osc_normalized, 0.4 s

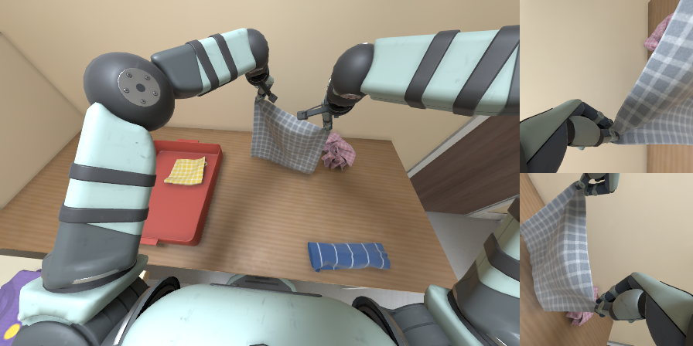R 550 -157 294, 0 -24 -97, 100 -1 0, 0, tips 13 37 105, 16 45 106, 4 35 103, -8 36 47. L 676 56 294, 19 32 -93, -86 50 -1, 0, tips 13 -35 106, 20 -44 106, 5 -38 105, -8 -36 47. Base. Head 5 55. Camera 127 6 637, 57 5 -82, 9 -100 0

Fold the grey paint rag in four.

[-0.064, 0.037, -0.061, 0.001, 0.001, 0.014, 1.00, 0.000, 0.000, 0.000, 0.000, 0.000, 0.000, 0.000, 0.000, 0.000, 0.000, 0.000, 0.000, -0.064, 0.036, -0.054, 0.000, 0.000, 0.000, 0.99, 0.000, 0.000, 0.000, 0.000, 0.000, 0.000, 0.000, 0.000, 0.000, 0.000, 0.000, 0.000, 0.000, 0.000, 0.000, 0.000, 0.000]
